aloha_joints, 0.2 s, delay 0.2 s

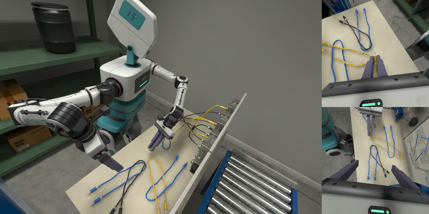R joints 84 115 -57 108 123 -102 -55, 259 -478 251, 22 35 -91, 85 -53 0, 128. L joints 86 -7 -97 74 113 -58 -49, 339 -233 58, -29 -48 -83, -85 53 0, 13. Torso joints 370. Base. Camera 502 -760 764, -22 78 -59, 92 36 14
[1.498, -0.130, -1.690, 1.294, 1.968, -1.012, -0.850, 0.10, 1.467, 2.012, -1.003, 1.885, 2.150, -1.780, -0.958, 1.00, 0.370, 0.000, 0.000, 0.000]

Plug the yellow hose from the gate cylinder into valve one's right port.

[1.533, -0.130, -1.694, 1.301, 2.005, -1.011, -0.849, 0.00, 1.467, 2.010, -0.999, 1.883, 2.151, -1.784, -0.956, 1.00, 0.369, 0.000, 0.000, 0.000]
